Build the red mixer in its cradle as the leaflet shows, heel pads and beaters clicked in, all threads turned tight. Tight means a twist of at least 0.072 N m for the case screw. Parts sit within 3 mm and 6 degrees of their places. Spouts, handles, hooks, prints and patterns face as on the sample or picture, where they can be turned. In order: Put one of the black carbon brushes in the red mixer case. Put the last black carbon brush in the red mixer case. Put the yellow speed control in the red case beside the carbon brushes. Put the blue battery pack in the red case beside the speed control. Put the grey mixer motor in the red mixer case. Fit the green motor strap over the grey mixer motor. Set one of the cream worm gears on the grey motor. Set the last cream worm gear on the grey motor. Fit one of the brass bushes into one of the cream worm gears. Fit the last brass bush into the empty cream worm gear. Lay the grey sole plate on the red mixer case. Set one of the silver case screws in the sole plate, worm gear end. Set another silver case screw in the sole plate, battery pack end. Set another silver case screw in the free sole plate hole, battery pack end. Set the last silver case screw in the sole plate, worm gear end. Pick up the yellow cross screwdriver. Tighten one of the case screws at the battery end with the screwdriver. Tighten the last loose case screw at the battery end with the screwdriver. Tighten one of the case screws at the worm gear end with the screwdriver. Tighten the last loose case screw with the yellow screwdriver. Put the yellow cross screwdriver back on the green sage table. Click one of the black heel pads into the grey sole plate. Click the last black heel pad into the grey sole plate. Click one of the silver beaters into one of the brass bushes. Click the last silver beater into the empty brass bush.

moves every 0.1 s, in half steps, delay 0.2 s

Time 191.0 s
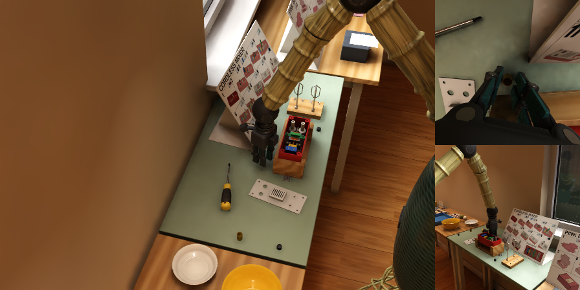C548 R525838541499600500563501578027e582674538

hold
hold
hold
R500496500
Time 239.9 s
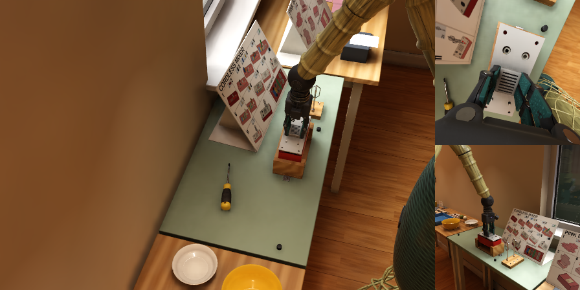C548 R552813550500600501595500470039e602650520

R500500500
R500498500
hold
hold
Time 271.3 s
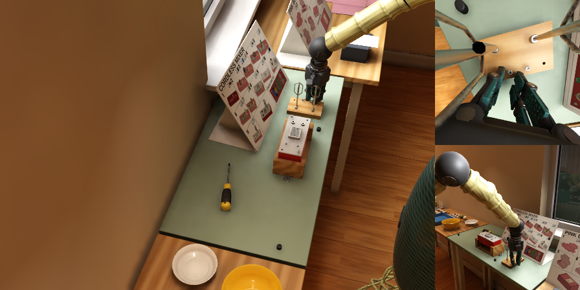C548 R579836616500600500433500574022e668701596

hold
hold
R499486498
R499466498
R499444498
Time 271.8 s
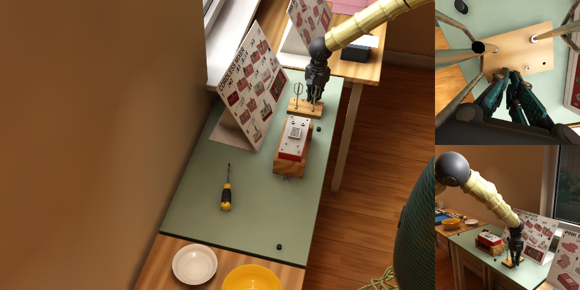C548 R579837616500600500433500574008e668701596

R499430496e529472484
R499422496e530472482
R499422498e527470480
R497418499e527470479
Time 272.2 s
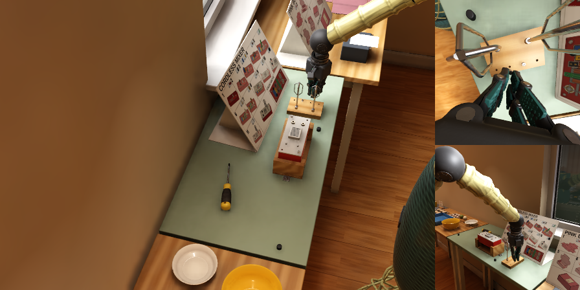C548 R579826616500600500433500574008e673696593

R497414499e529470478
R491422480500504500500
R479440448500510500500
R465462419499518498500e469450470
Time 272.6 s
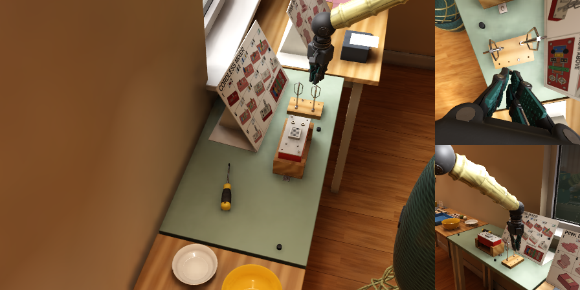C548 R578806615500600500433500574008e680688587

R457478402499524498500e455450471
R455488397500528500500e448452469
R458494398501528502500e443452466
R458498398498528501500e438454464
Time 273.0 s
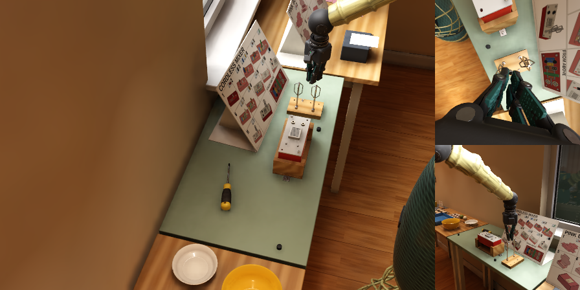C548 R571799598501600501444500583008e670677580

R456500399498528501500e432456461
R455502397498530501500e429458458
R457504396499530503500e426460455
R457506396499528503500e422462450
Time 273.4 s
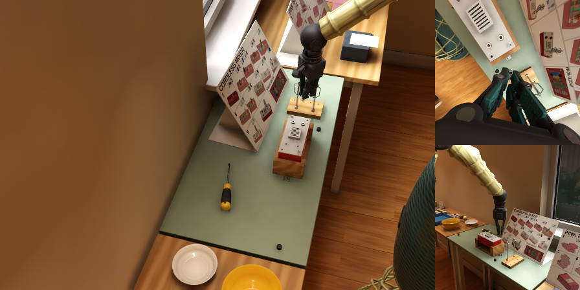C548 R564799579501600501461499592008e659669574

R456510399498528501500e417466445
R456514399498528501500e414470442
R456518399499528503500e412474438
R460524406499528503500e412480438
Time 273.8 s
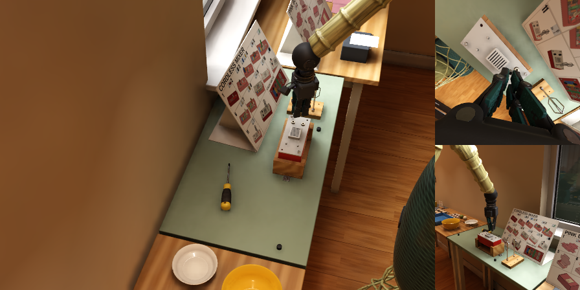C548 R555800557501600501481499598008e641660562

R464532417499526503500e414490442
R474538439498518501500e426500459
R486540469e445510480
R494532489e469512495
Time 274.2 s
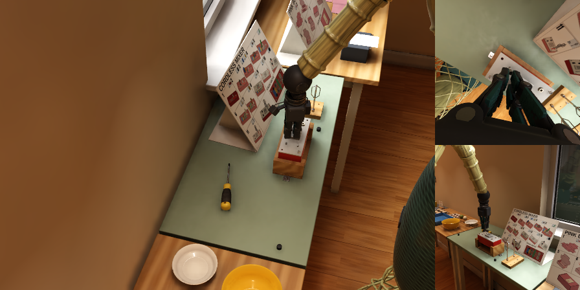C548 R546807535500600501503499600008e618655545

Re488506502
hold
R499498498
hold
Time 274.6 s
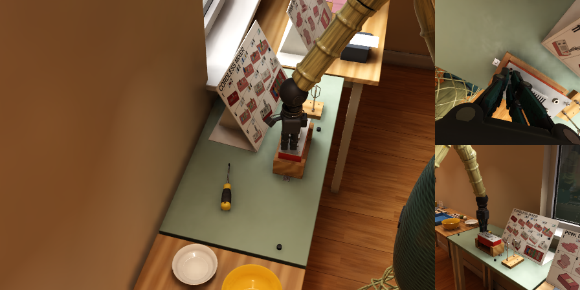C548 R545812533500600500505500600008e614657545

hold
hold
R500500500
R500500500
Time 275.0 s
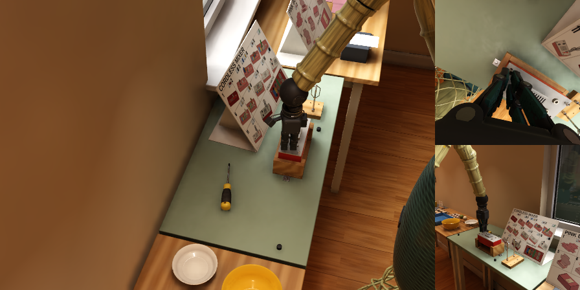C548 R545812533500600500505500600008e614657545

hold
hold
R500502500502502499500
R501504502503502501500
R501506502
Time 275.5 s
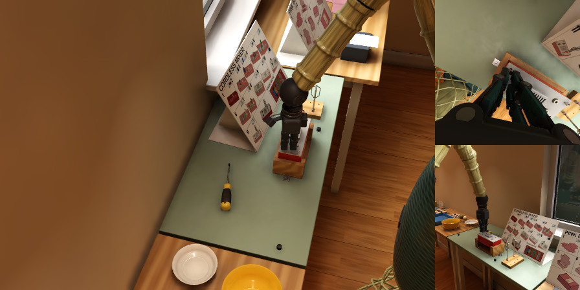C548 R545812533500600500505500600008e613657544

R503508501
R501510502
R500510500
R500508500
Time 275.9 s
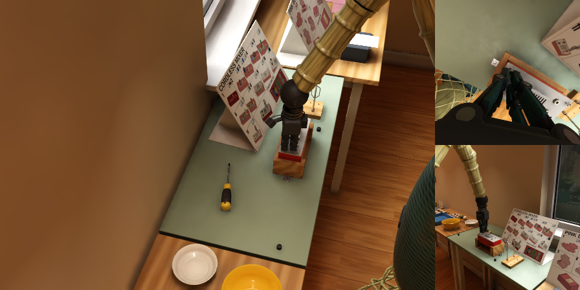C548 R545814533500600501506499600008e612657544

R500508500e497506505
R500506500
hold
R500500500500500500500
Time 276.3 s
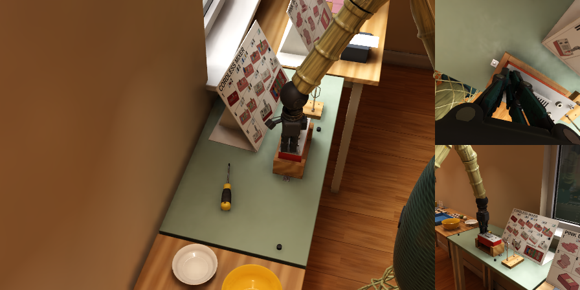C548 R545815533500600501506499600008e611658544

hold
hold
hold
hold
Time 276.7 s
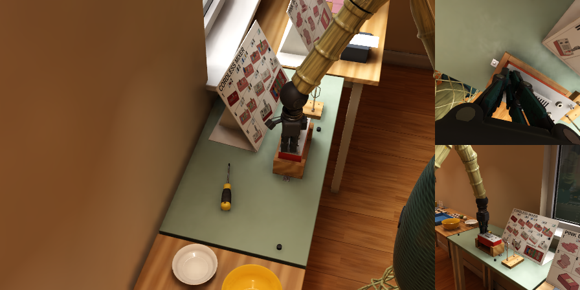C548 R545816533500600501506499600008e611658544

hold
R500500500500500500510
R500500500500500500505
R499500498
R499484498
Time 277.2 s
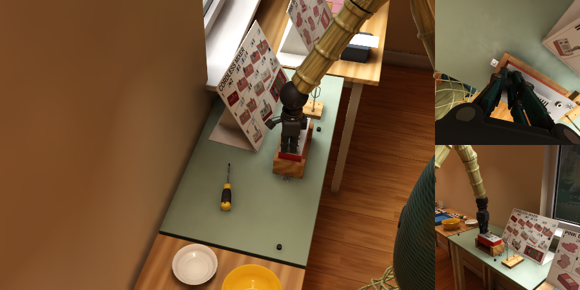C548 R545815534500600501505499600018e611658544

R500464500500502500500
R506444513500512500500
R511434534500526500500
R518436561500544500500
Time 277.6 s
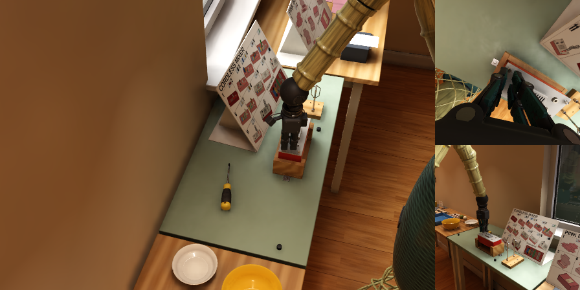C548 R545809535500600501509499600013e617655544

R526448584500556500532e564480502
R530460597500564500500e553486501
R531470601500566500500e538488500
R530478604502566499500e525490498
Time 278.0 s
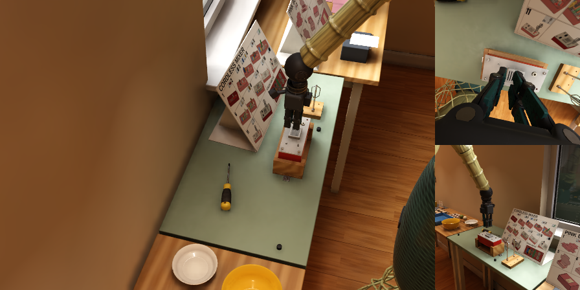C548 R550798548500600500540500592025e628651545

R533482605502566499500
R533486607502566499500
R533490607502564499500
R533494605502564499500e496504506
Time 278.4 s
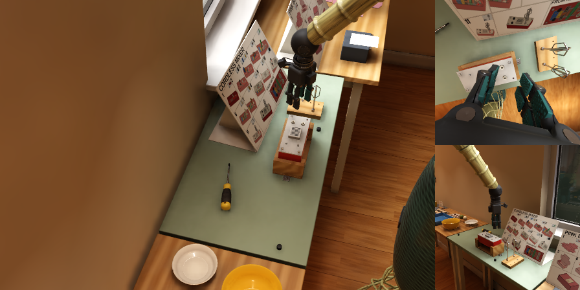C548 R556793571500600500579500561045e636649545

R531496606502566499500e493508511
R533500605502566499500
R533504605503566501500
R533512605503562501500
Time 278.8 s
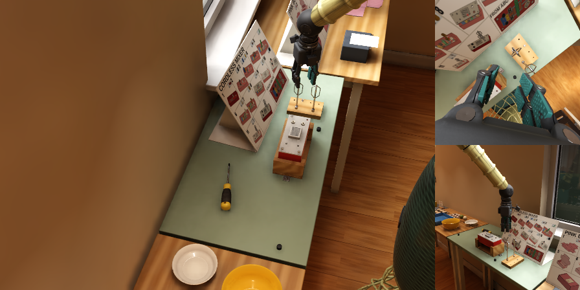C548 R563792594500600500599500517045e636650547

R531522601502558499500
R521548569502538499500e470534535
R507574529502516499500e471540539
R502584506
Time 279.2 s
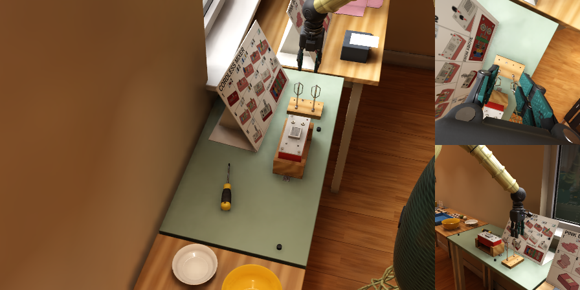C548 R570798617500600500596500471045e630657554

R499580498
R499576498
R501574497
R499564498
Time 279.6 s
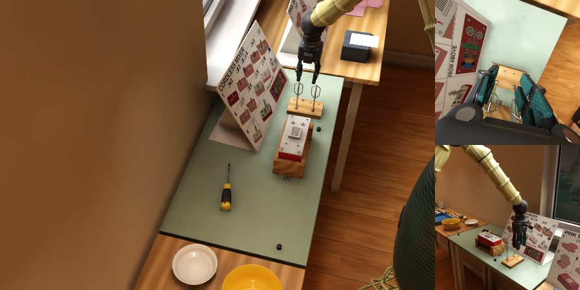C548 R570816618500600500595500470045e623665561

R499550498
R499528498
R501510497
hold
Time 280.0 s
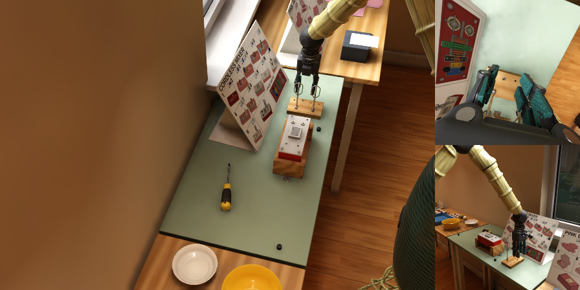C548 R570827618500600500595500470045e618671565

hold
hold
hold
R496512499500500500477
R492528501
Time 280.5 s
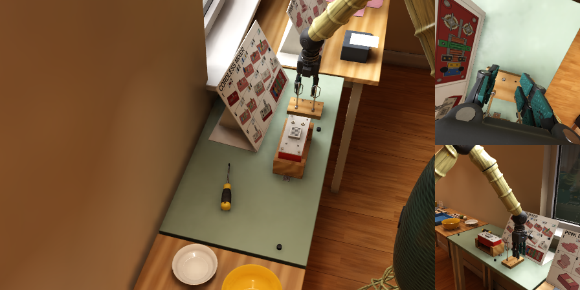C548 R570827617500600500595500470045e618672566

R494538500
R496536499
R499526498
R499516498
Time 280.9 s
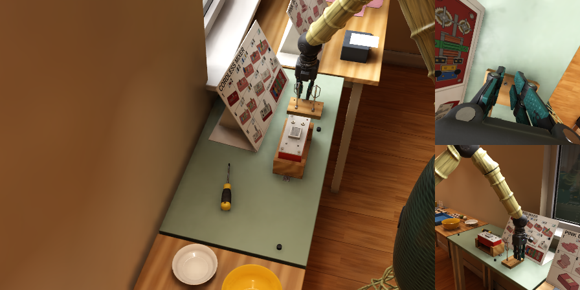C548 R569834618500600500595500470022e614676568

R499508498
hold
hold
R499498498500498500478
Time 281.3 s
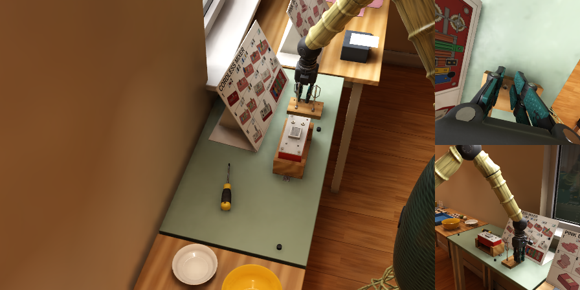C548 R569837617500600500595500470022e613678569

hold
R500498500500500500500
hold
R500496500e508498504
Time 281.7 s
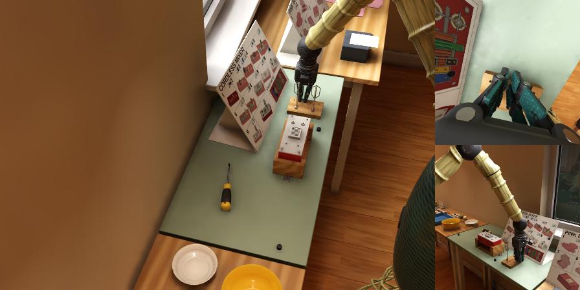C548 R569837617500600500595500470008e613678569

R499480498
R499458498
R499438498
R499426496
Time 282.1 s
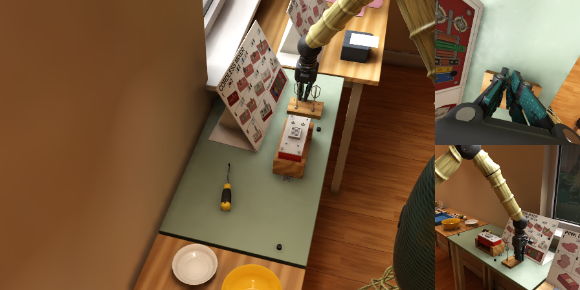C548 R569833618500600500595500470008e616675568

R501422497
R503420495e534456468
R501412483500502500500e535450459
R497410465e531444446
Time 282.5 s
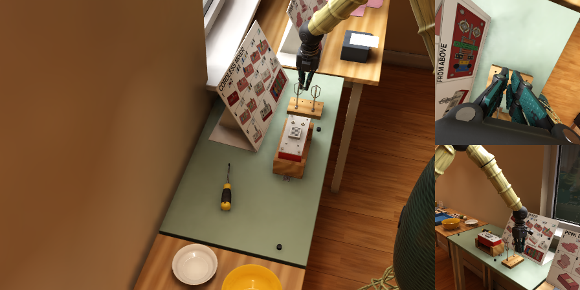C548 R569818617500600500595500470008e620668563

R495420439
R495438415
R493458403
R493474397
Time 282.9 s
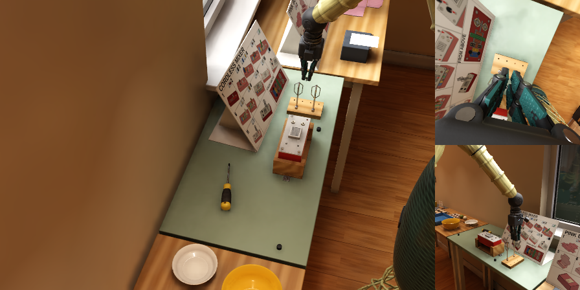C548 R568801608500600501595501469008e627656552

R495486394e499466439
R495496394e497472446
R494514399498502501500e485482454
R493532410e474494466
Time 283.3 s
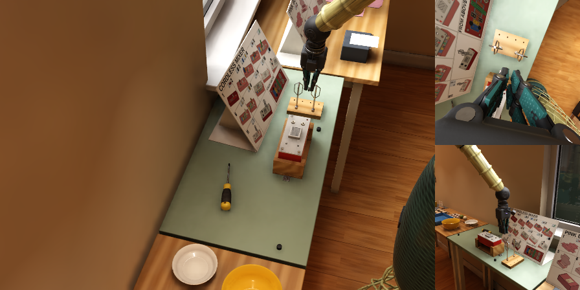C548 R567796586500600501595500469008e627647536

R496554444
R498566482
R500562500
R501546502
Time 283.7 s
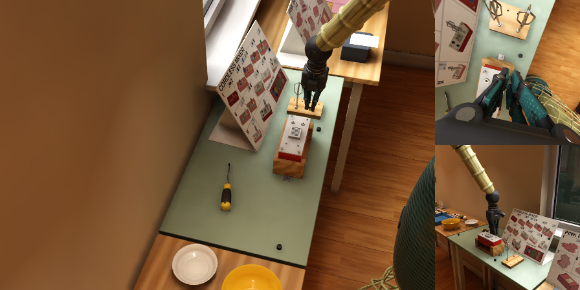C548 R567804570500600501595500469008e621645529

R501522497
R501506496
hold
hold
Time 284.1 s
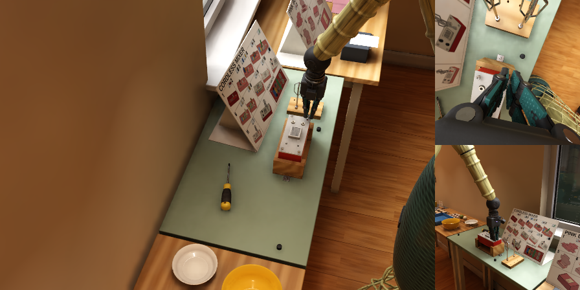C548 R567812570500600500595500469008e615650534

hold
R498502501500498500500
R496506501
R496508501
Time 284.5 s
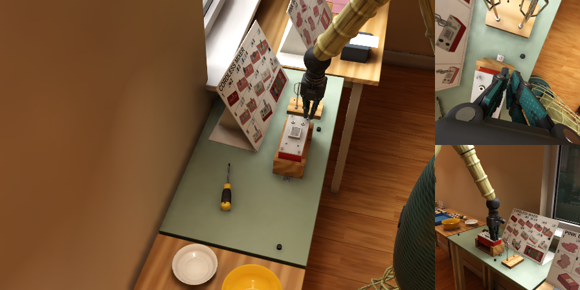C548 R567812571500600500595500469008e615650534

R498508501
R499508498
R501508497
R502508499
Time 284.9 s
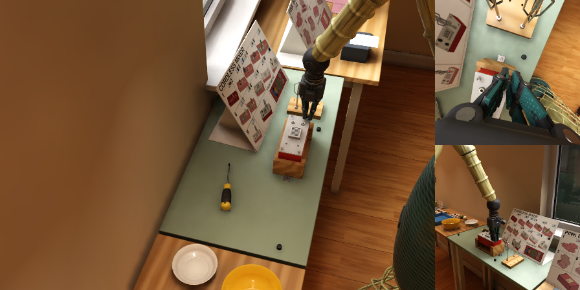C548 R566814571500600500595500469008e613651535

R500508500
R500500500
hold
hold
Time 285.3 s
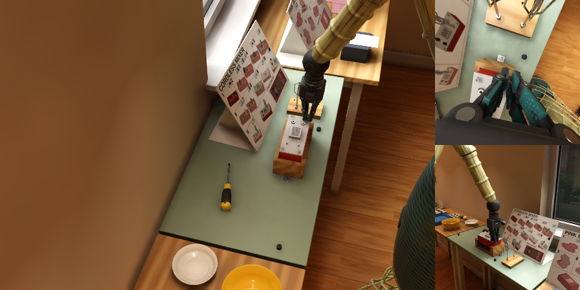C548 R566815571500600500595500469008e612652536

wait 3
R500500500500500500510
R500500500500500500505
hold
R500486500
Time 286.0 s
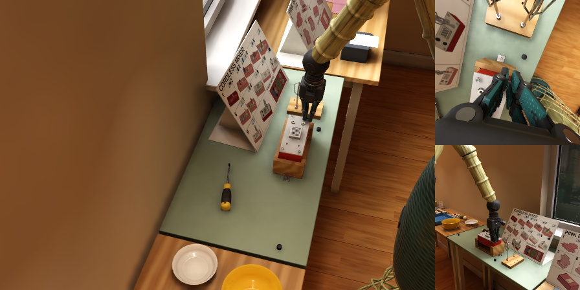C548 R566815571500600500595500469011e612652536

R499464498
R484456482500498500500
R457464457500498500540
R431478438499496498540
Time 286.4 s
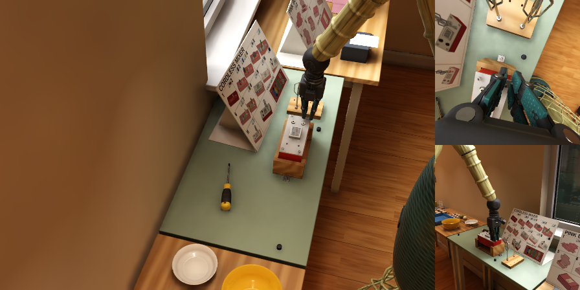C548 R566812571500600500595500469013e615650534

R417486428500494500540
R416492423500492500529e455504454
R417496422500492500500e455508458
R416502423499492503500
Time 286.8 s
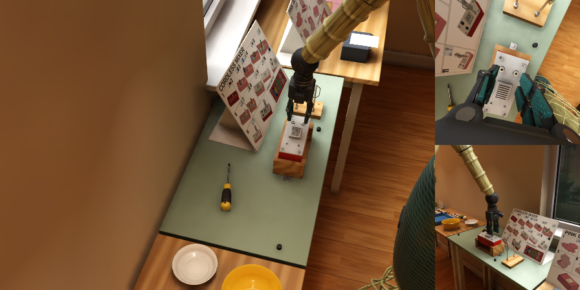C548 R554806559500600500596500472054e609648523

R412504424499492503500
R414508423500492500500
R416508423500494500500
R416512423499494503500
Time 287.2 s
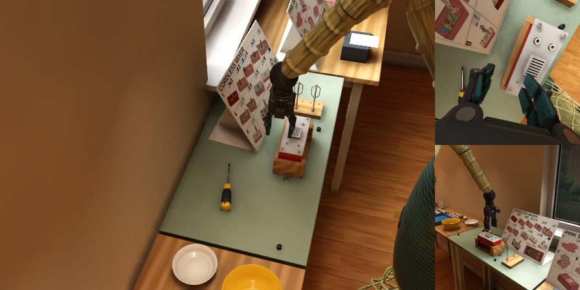C548 R533806541500600501598500479060e595651510

R416516424499492503500
R417522426498492501500e448532469
R417524426498492501500e446536469
R419532428499492503500e443540468
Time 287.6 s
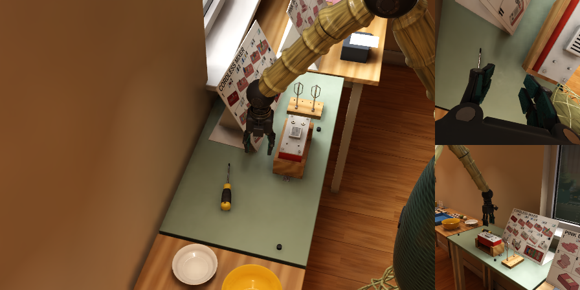C548 R518809526501600501599500483060e586655502

R422538429501492502500e441544467
R431548437501494502500e442550471
R441558448498494501500e444554476
R459560465498494501500e454550488
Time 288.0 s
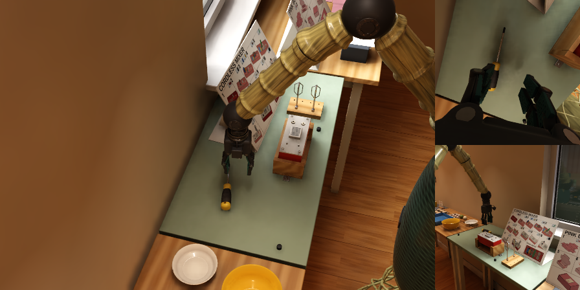C548 R499817508501600501599499489060e570667493

R479550482501496502500e468536498
R494532494e482520502
R499512498e492506503
Re499502503
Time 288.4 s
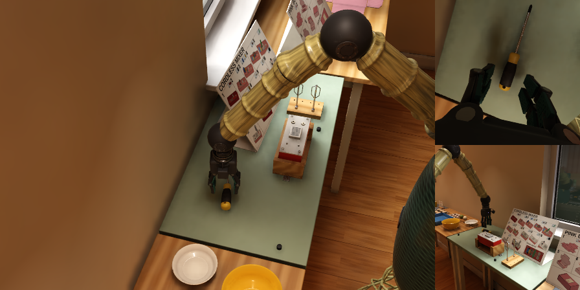C548 R491828502501600500600499492060e563674491

hold
R501500502500500500490
R504506501
R509518501498502501500
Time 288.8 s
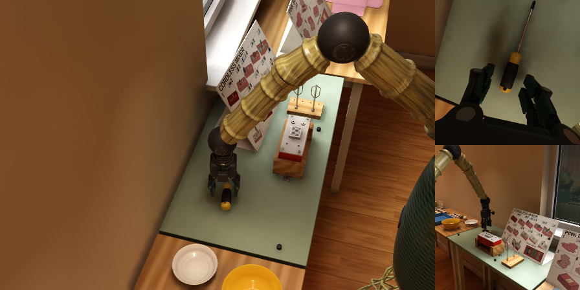C548 R491829502500600501600500493060e562675491

R511530501498504501500
R506536500
R502538499
R500534500
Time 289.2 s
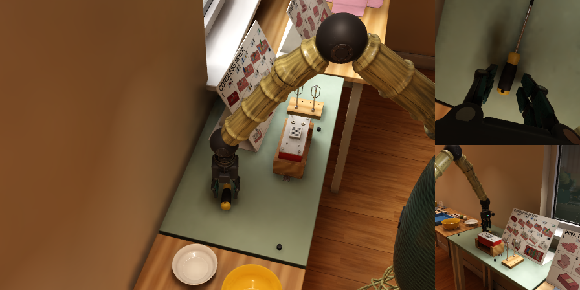C548 R493833502500600500600500491050e561677492

R500526500
R500518500
R502510499
hold
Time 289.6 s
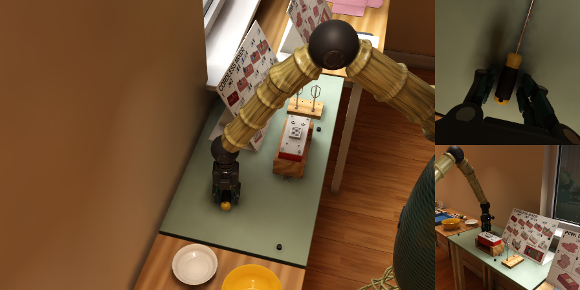C548 R493840502500600500600500491050e557682492

R500500500
R500500500500500500460
R500500500500500500460
R500500500500500500460
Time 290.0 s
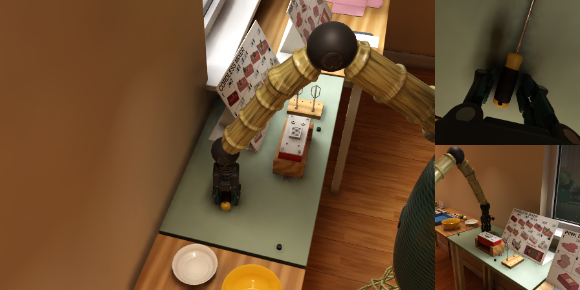C548 R493841502500600500600500491050e557683492

R502500499500500500467
R500496500
R500480500
R502462499500502500500
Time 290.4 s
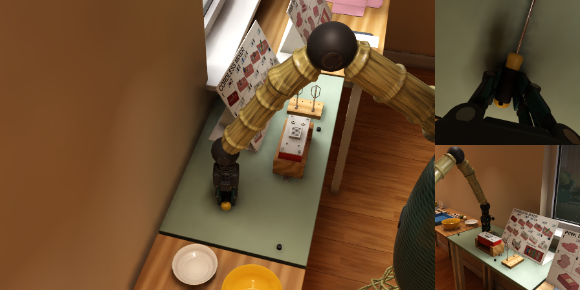C548 R493841502500600500600500491032e557683493

R504444499494504502500
R505430496488504502500
R513414496480506502500
R523406494472510503500
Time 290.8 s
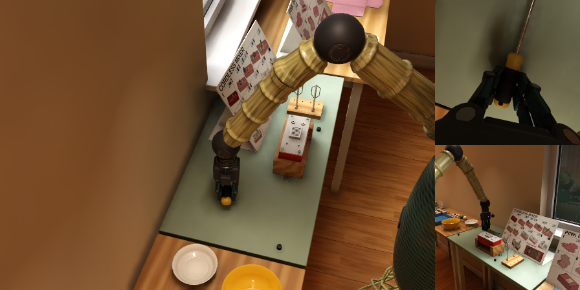C548 R493832502499600497599501489032e561678493

R537406492468510504500
R547412491468510504500
R561422486466510505500e601462616
R573432484466510505500e607472621
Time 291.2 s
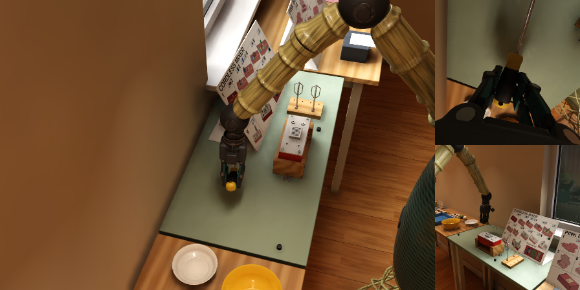C548 R501811500495597475598501481032e581663515

R585448484466510507500e609486620
R592468484468510506500e605500619
R587492484472508505500e588520614
R573512486478506505500e566532598
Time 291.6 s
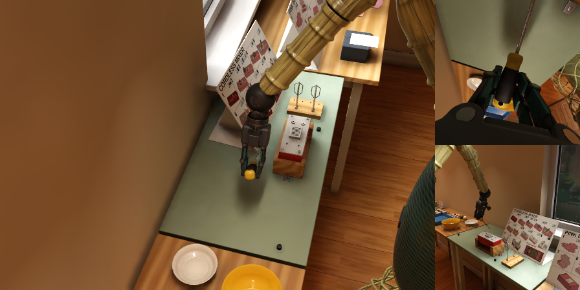C548 R515800497488589456597501475032e598659534

R546528491486504502500e530532564
R520530496e499524530
R503518497
hold
